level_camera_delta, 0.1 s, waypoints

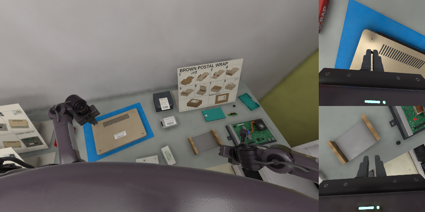R 322 674 160, 6 94 34, 98 0 -19, 14. L -383 725 331, 0 100 0, 75 0 66, 4. Base. Camera 812, 0 85 52, 100 0 0

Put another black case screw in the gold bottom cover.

R500500500500500500500 L495507501501515500496 B500500500
